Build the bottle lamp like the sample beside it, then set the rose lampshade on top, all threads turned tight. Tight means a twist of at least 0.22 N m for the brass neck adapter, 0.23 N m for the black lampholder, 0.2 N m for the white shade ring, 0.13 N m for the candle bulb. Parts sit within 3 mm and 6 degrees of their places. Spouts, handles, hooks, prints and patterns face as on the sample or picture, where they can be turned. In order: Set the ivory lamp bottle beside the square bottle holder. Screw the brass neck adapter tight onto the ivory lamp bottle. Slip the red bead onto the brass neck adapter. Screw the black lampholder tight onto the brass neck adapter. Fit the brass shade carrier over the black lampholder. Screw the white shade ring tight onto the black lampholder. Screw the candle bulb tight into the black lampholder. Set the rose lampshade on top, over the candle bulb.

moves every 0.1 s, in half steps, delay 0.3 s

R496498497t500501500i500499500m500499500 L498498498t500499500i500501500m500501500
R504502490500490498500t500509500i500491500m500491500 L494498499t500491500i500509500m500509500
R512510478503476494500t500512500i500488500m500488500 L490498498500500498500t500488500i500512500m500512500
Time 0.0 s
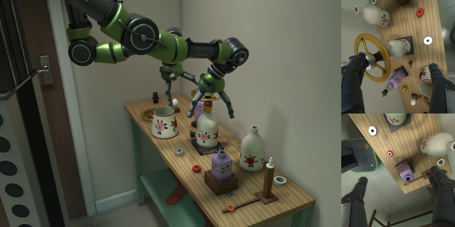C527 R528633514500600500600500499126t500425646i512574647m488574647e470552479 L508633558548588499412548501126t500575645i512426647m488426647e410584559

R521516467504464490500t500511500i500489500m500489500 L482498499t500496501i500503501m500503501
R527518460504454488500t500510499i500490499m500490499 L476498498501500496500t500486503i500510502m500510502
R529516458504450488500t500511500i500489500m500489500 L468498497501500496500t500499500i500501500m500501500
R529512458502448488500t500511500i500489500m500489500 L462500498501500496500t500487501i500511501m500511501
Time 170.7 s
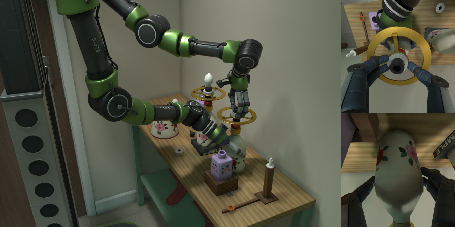C527 R552676522559573533452499588084t500450645i512551646m488551647e448599471 L553635523500600493494507600035t500527645i512474646m488475646e475567542

L498496500503600496500
L498496500503560496500
hold
hold
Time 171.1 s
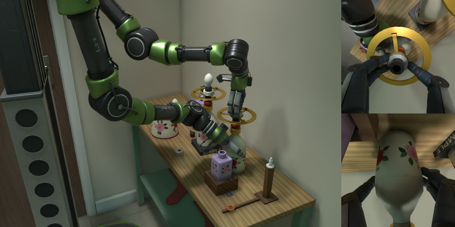C527 R552676522559573533452500588084t500450645i512551646m488551647e448599471 L553635523496600496564506577035t500527645i512474646m488474646e465578546

Lt500486496i500512497m500510497
Lt500489498i500510498m500508498
Lt500491498i500507498m500506498
Lt500497499i500503499m500502499
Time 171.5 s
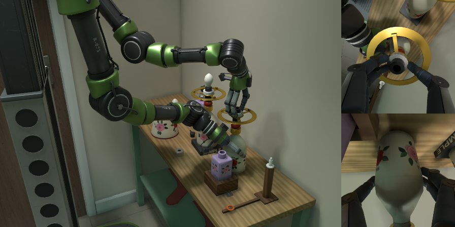C527 R552676522559573533452500588084t500450645i512551646m488551647e448599472 L553635523496600496569505572035t500527645i512474646m488474646e463579546

Lt500500499i500499500m500499500
Lt500502500i500498500m500498500
L496498501500494500500t500502500i500497500m500497500
L496496501500456500500t500503500i500495500m500496500
L495496503500414500500t500507500i500493500m500492500
L496494501500380500500t500508500i500494500
L495496503500364500500t500505500
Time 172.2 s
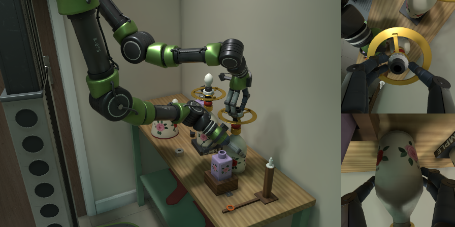C527 R552676522559573533452500588084t500450645i512551646m488551647e448599472 L553635523496600496565505576043t500531645i512470646m488471646e464579546

L495496503502360500500
L495496503502358500500
L495496503502358500500
L495496503502356500500
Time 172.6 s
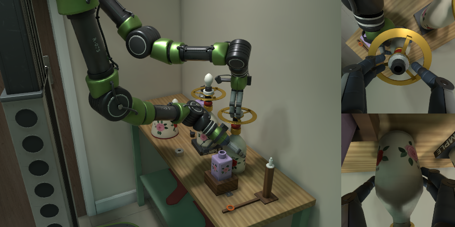C527 R552676522559573533452500588084t500450645i512551646m488551647e448599471 L553635523499600494513506599055t500537645i512465646m488465646e473570542

L495496503502356500500
L493494503502356502500
L491494503500356502500
L491494503500356502500
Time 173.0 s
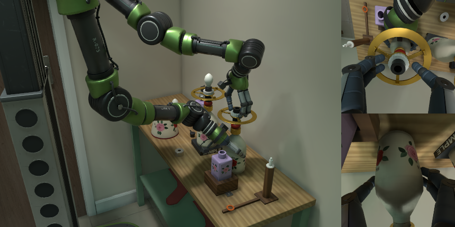C527 R552676522559573533452500588084t500450645i512551646m488551647e448599471 L553635523504600496432506574055t500537645i512465646m488465646e484556541

L492496501500356502500
L494496501500356502500
L494496501500356502500
L494498501498358502500
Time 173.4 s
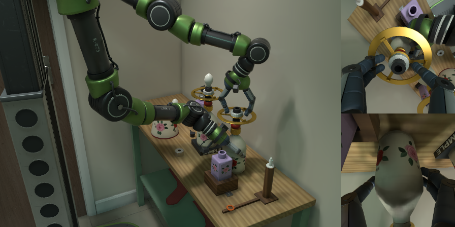C527 R552676522559573533452500588084t500450645i512551646m488551647e448599471 L553634523506600499401506514055t500537645i512465646m488465646e488552546

L494498499498358500500
L494498499498364502500
L494498499495400503500
L496500499491442505500
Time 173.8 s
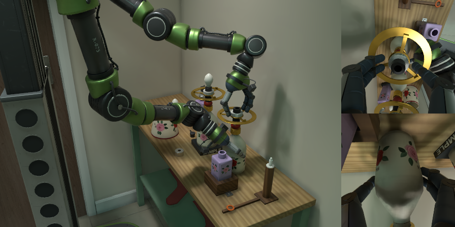C527 R552676522559574533452500588084t500450645i512551646m488551647e448599471 L553634523505600504420506441055t500537645i512465646m488465646e480565552

L496506501
L498512502496488501500
L498512500498470500500
L498506500500444500500
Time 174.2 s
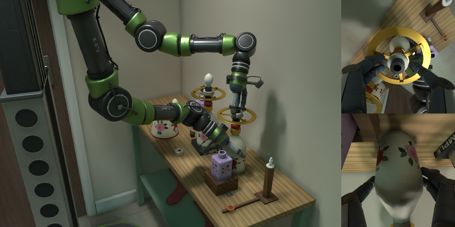C527 R552676522559574533452500588084t500450645i512551646m488551647e448599471 L553634523501600503460503409055t500537645i512465646m488465646e475572555

L498504500500422500500
L496504501500412500500i500498501
L496504501498410500500
L498500502498408500500
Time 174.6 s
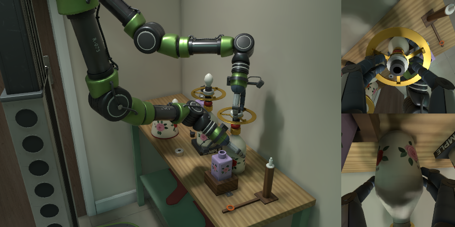C527 R552676522559574533452500588084t500450645i512551646m488551647e448599471 L553636522501600502477502403055t500537645i512466646m488465646e471575556

L498498500498408498500
L498498500500408498500i500501500
L498498500500408498500
L500496500500414498500
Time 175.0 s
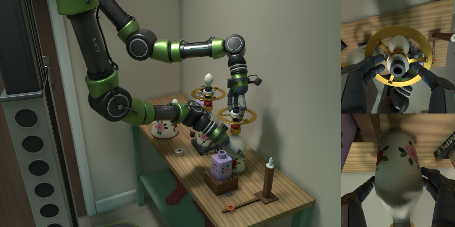C527 R552676522559574533452500588084t500450645i512551646m488551647e448599471 L553636523499600502526502404056t500537645i512464647m488465646e463582557

L500496500498436498500
hold
L498494500500484500500
L498490500
